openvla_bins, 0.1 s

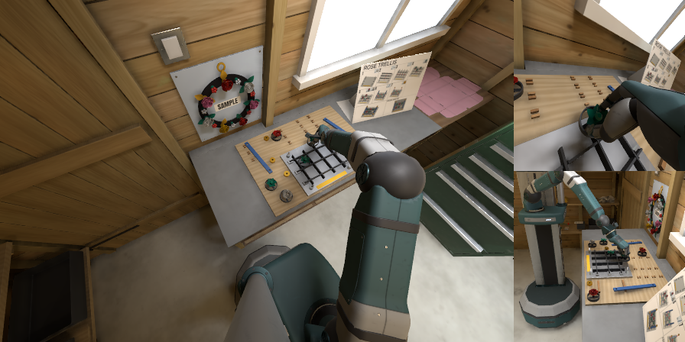R 291 -160 874, -17 29 94, 44 -83 34, 12, tips 15 26 124, 16 61 125, 7 45 64. Base. Head 63 63. Camera 1585, 0 -46 -89

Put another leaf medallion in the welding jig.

140 135 124 128 132 128 0 128 128 128 128 128 128 128 128 128 128 128 128 128 128
